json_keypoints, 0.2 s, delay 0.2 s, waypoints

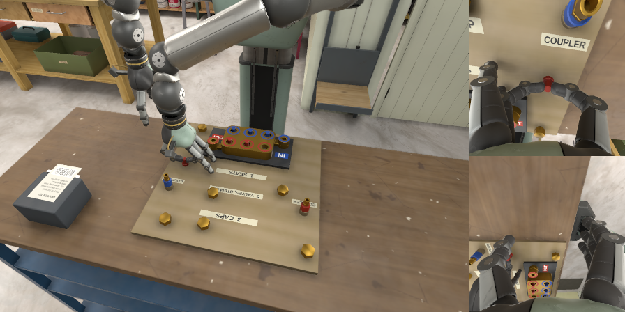R 385 -289 122, -5 -1 -100, -99 -14 5, 112, tips 0 -65 145, 23 64 147, 0 64 147, -23 64 147. L 503 -146 27, -1 3 -100, 6 -100 -3, 7, tips 0 15 128, 23 -83 143, 0 -10 130, -23 -80 144. Base. Camera 1013 140 618, -68 -18 -71, -24 97 -2
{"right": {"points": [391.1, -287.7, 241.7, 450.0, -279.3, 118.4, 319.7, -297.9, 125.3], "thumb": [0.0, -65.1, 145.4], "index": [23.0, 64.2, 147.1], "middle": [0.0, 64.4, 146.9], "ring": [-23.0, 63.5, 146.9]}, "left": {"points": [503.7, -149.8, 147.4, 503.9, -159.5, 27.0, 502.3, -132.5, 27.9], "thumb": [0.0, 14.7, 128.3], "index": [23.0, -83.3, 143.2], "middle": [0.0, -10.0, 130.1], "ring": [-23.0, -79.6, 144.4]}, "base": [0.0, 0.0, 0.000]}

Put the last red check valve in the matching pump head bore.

{"right": {"points": [391.2, -287.6, 241.8, 446.9, -279.6, 118.7, 323.1, -297.3, 125.2], "thumb": [0.0, -61.2, 145.3], "index": [23.0, 60.4, 147.0], "middle": [0.0, 60.4, 146.9], "ring": [-23.0, 59.7, 146.9]}, "left": {"points": [501.2, -139.7, 166.5, 501.7, -146.4, 46.2, 500.4, -126.5, 46.8], "thumb": [0.0, 10.8, 126.2], "index": [23.0, -82.2, 143.7], "middle": [0.0, -3.7, 126.3], "ring": [-23.0, -78.6, 144.8]}, "base": [0.6, -0.9, -0.001]}
